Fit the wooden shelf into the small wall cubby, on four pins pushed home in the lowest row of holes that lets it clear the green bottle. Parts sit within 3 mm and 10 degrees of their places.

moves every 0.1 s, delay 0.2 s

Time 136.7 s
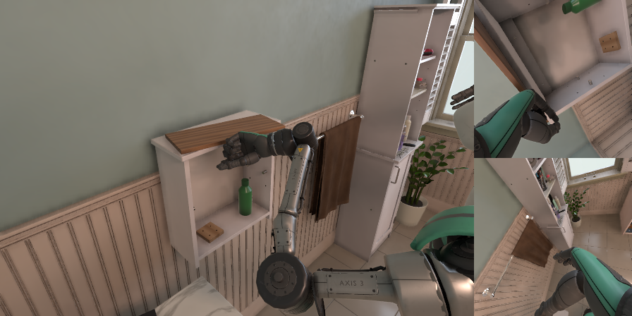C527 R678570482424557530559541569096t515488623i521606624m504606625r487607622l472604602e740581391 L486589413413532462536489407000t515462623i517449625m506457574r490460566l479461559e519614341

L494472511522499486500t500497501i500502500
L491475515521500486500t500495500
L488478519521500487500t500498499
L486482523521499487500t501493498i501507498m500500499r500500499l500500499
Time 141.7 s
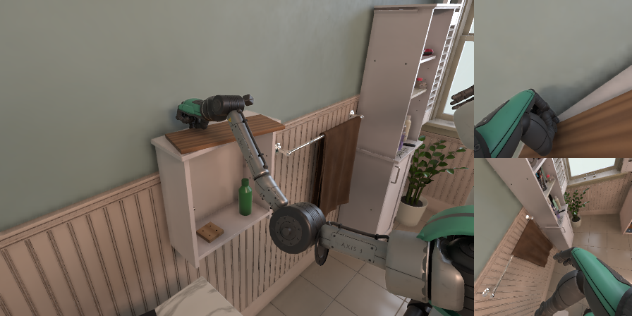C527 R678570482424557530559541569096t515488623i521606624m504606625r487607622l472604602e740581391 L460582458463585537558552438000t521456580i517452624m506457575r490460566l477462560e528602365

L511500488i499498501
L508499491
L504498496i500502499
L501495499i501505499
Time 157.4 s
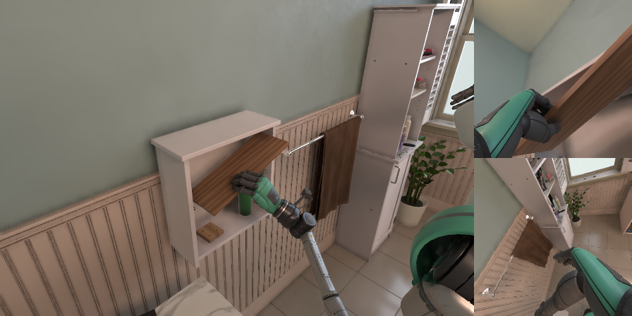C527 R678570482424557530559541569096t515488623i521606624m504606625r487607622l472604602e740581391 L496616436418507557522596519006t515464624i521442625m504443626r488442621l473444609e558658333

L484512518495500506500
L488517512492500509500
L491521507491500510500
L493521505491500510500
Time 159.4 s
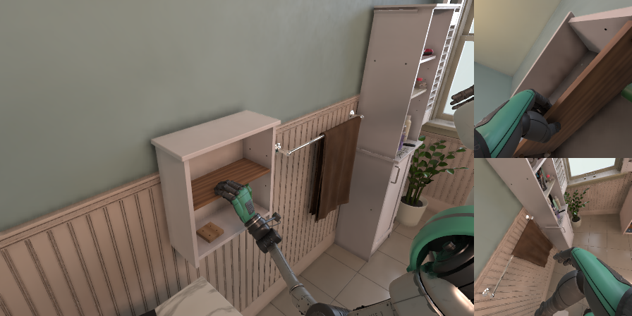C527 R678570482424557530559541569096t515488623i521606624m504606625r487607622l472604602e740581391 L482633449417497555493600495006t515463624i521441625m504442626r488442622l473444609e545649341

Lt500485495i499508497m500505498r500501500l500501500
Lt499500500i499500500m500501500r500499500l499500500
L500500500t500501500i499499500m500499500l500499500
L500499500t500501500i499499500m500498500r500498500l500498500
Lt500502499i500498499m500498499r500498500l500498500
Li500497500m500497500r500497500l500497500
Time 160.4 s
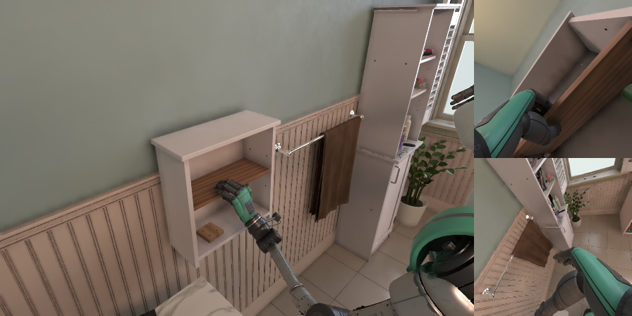C527 R678570482424557530559541569096t515488623i521606624m504606625r487607622l472604602e740581391 L483633449417497556494600495016t515467624i521436625m504437626r487438622l473439609e545649340

L510500489i500489500r500485500l500486500
L513500484i500496500m500493500
L518500479l501496500
L522500476
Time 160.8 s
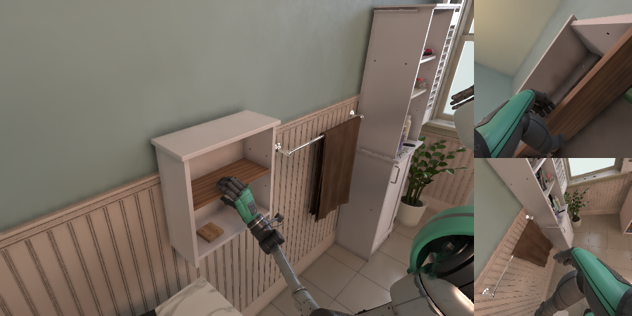C527 R678571482424557530559541569096t515488623i521606624m504606625r487607622l472604602e740581391 L485633447417498556494600495056t515488624i521416625m504418625r487418622l472417610e546651337

L524500474500500500500
L524499474
L520499478
L516500483
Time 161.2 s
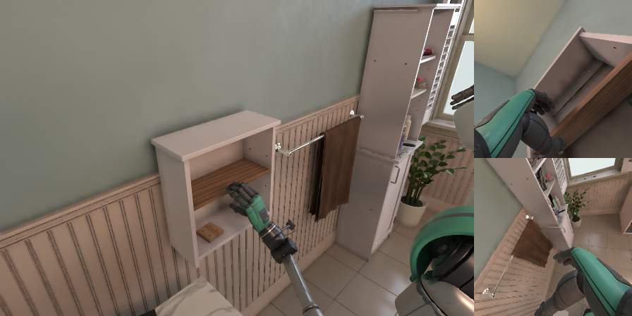C527 R678570482424557530559541569096t515488623i521606624m504606625r487607622l472604602e740581391 L494633437417498556494600495059t515490624i521416625m504416625r487415622l473413610e549654325

L511500488e507503487
L507500492
L503500496
hold
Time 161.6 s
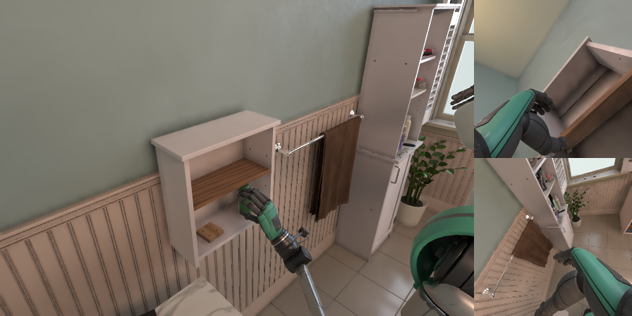C527 R678570482424557530559541569096t515488623i521606624m504606625r487607622l472604602e740581391 L501633429417498556494600495059t515490624i521416625m504416625r487415622l473413610e552656317

L500500500
hold
hold
hold
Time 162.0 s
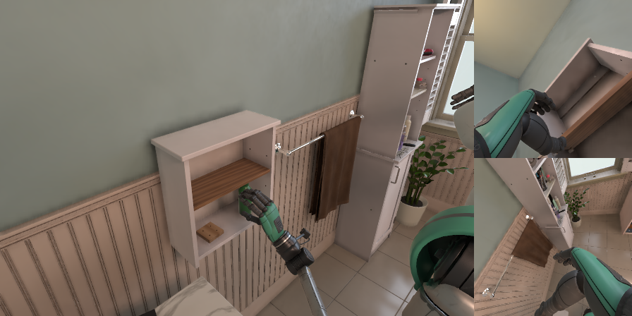C527 R678570482424557530559541569096t515488623i521606624m504606625r487607622l472604602e740581391 L502633428417498556494600495059t515490624i521416625m504416625r487415622l473413610e552656316

hold
hold
hold
hold
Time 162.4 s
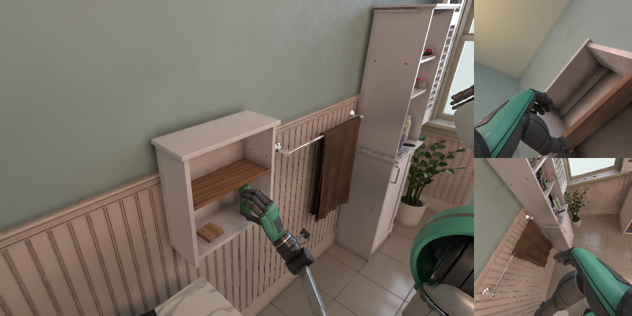C527 R678570482424557530559541569096t515488623i521606624m504606625r487607622l472604602e740581391 L502633428417497556494600495059t515490624i521416625m504416625r487415622l473413610e552656316

hold
hold
hold
hold
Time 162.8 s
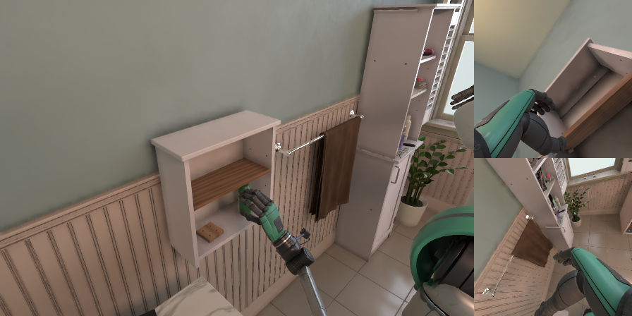C527 R678570482424557530559541569096t515488623i521606624m504606625r487607622l472604602e740581391 L502633428417497556494600495059t515490624i521416625m504416625r487415622l473413610e552656316

done
